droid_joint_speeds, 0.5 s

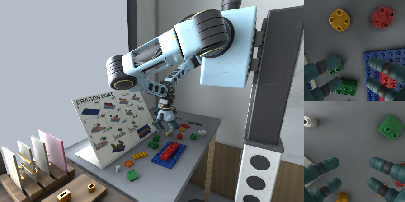R joints 77 39 -115 105 -110 61 21, 388 -145 43, -2 0 -100, -61 -79 1, 40, tips 19 -28 113, 19 28 113, -19 28 113, -19 -28 112. L joints 69 21 -113 110 -121 72 -86, 294 28 44, 0 1 -100, -100 10 0, 37, tips 19 26 111, 19 -26 111, -19 -26 111, -19 26 111. Torso joints 757. Base. Camera -44 688 421, 52 -81 -26, -84 -54 0

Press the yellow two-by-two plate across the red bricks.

[-0.08, -0.43, 0.21, -1.24, 0.52, 0.04, -1.69, 0.64, 0.000, 0.000, 0.000, 0.000, 0.000, 0.000, 0.000, 0.000, 0.000, 0.000, 0.000, 0.000, -0.18, -0.85, 0.11, -0.78, 0.11, 0.11, 0.02, 0.67, 0.000, 0.000, 0.000, 0.000, 0.000, 0.000, 0.000, 0.000, 0.000, 0.000, 0.000, 0.000, 0.000, 0.000, 0.000, 0.000]
